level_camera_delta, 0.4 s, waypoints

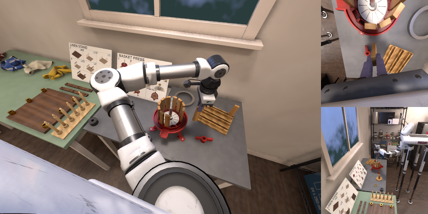R 192 455 371, 0 100 1, 5 -1 100, 11. Base. Camera 692, 0 77 64, 100 0 0

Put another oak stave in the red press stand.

R405485465499475499489 B499500500
